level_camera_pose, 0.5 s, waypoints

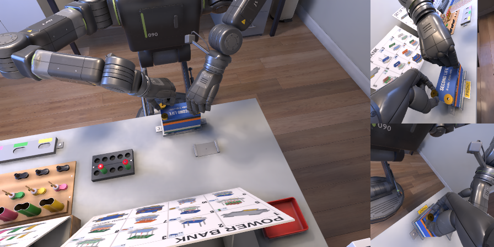R -91 566 477, 0 100 0, 82 0 57, 7, tips 16 32 124, 15 62 125, 7 45 63, -10 42 56, -22 42 51. L 19 566 455, 0 100 0, 58 0 81, 6, tips 16 -32 124, 16 -62 126, 7 -45 63, -10 -43 56, -22 -42 51. Base. Camera 669, -3 82 58, 100 3 0
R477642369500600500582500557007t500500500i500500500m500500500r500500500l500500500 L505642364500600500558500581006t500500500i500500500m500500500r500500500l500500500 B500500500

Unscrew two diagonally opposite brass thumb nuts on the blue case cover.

R477642369500600500545500589000t500515495i503484494l501499500 L505642364500600500512500599000t502484495i501517494r500501500l501500500
